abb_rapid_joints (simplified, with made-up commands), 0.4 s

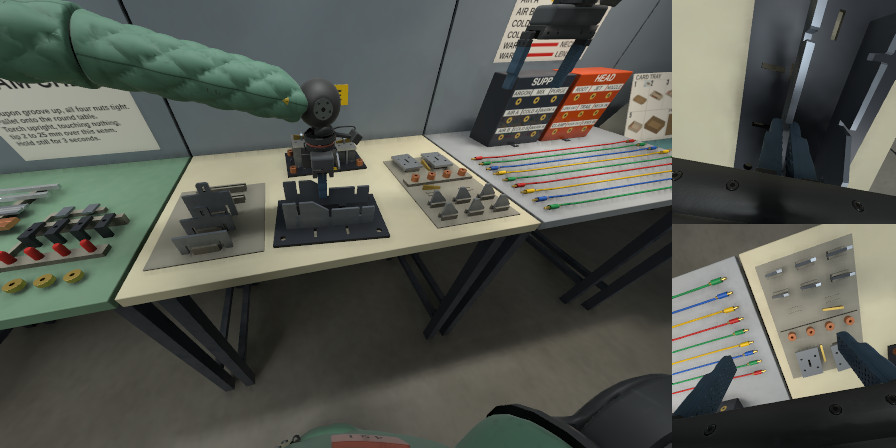R joints 153 68 -131 102 -66 104 -151, 643 -534 290, 0 0 -100, 0 100 0, 110. L joints 117 23 -108 113 -70 74 -9, 632 -58 60, 0 0 -100, -100 3 0, 6. Torso joints 477. Camera 144 -17 389, 73 -11 -67, -16 -99 0
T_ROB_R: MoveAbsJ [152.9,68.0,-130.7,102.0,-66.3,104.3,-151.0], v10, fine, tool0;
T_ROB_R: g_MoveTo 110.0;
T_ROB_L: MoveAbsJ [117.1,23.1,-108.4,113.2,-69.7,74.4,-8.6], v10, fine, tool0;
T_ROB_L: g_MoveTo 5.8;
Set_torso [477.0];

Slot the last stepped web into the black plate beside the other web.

T_ROB_R: MoveAbsJ [152.8,68.0,-130.7,102.0,-66.3,104.3,-151.0], v10, fine, tool0;
T_ROB_L: MoveAbsJ [116.4,23.0,-108.8,113.0,-70.4,74.0,-8.6], v30, fine, tool0;
T_ROB_L: g_MoveTo 0.0;
